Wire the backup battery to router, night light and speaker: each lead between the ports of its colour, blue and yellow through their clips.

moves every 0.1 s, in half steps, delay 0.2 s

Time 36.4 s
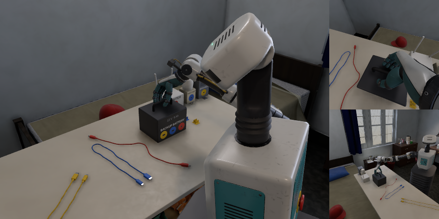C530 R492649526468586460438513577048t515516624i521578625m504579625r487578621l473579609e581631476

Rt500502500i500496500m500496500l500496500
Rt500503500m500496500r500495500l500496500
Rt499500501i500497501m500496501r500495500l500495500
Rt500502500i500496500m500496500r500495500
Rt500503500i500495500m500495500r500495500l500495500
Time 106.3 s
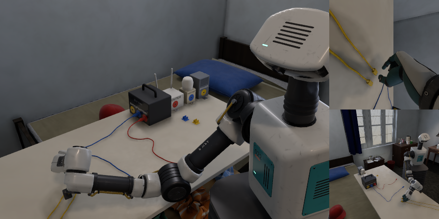C530 R411677447512578562402500520009t515529624i516563624m506544573r490540565l479539559e503664419

R503514501t500499500
R503508501
hold
hold
Rt501506500i501494500
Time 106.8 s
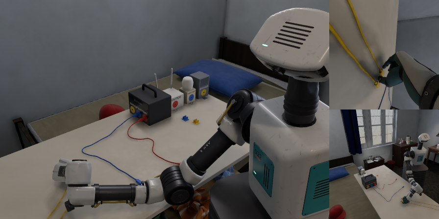C530 R411684447513573567402500519015t515526625i515568626m506544575r490540566l479539560e505665417

R502498499
Ri501493500
Rt500505500i500493500
Rt500505500i501492500
Rt500505500i501492499
Rt500504499i501492498
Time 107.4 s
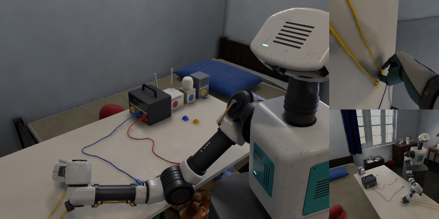C530 R411684447513573567402500519007t515531625i515563626m506544574r490540566l479539560e505665417

Rt501511496i502487495m500500497r500500498l500500498
Rt502517493i503481492r500500497l501500497
Rt502518493i503481492m500500497r500500497
Rt502518494i503481493m500500497r500500497l501501497
R504496498m500500497r500500497
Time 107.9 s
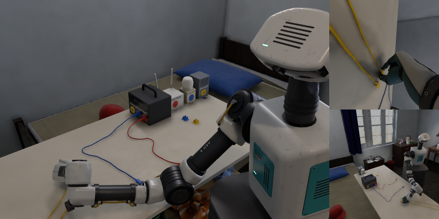C530 R411684447513573567402500519004t515533624i515560626m507544572r490540564l479539558e505665417

R504494498m500500497r500500497l500500498
R502484499t502515495i503483494m500500497r500500497l500500498
R502472499t501510497i502489496m500500497l500500498
R502458499t501509498i502490497m500500497r500501497l500501498
R502454499m500500497l500501498
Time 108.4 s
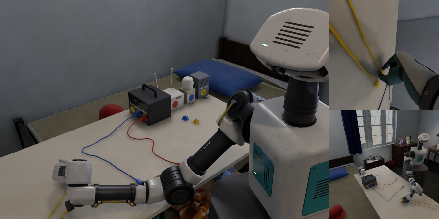C530 R411683447513573567402500519004t515533624i516560626m507544568r490540560l479539555e505665417

R502458499
R502468499m500501498r499502499l500501499
hold
R502492499
hold
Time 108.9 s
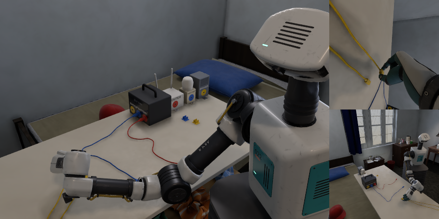C530 R411674447513573567402500519005t515533625i516560626m507544564r490541557l478541552e503663417

hold
R496492514
R487488534500498500500
R475482566500496500500
R466480592500494500500
R468478609t502511497
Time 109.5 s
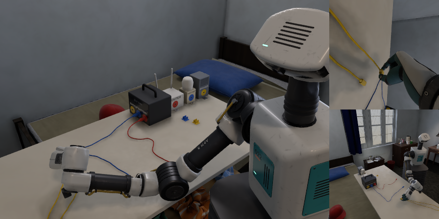C530 R409673452513573567402500518005t515533625i516560626m507545563r490542557l478541552e501662419

R476480615500502500500t502513496i501488496
R493482617500510500500t502514496i501486496
R507484621501518502500t502516495i502484495r500501499
R520488621501524502500t502514496i502486496
R529488621501528502500t502509497i502490497
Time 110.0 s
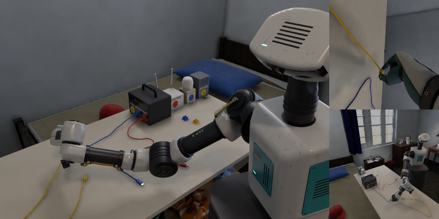C530 R402669481515573566402501521005t515533625i515560626m507545563r490542557l478541552e495655437

R539490618500532500500
R546490618502538499500
R554490612500540500500t500510497
R560490611501542502500t500512497i501488496
R569490606501540502500t501510498i501490497
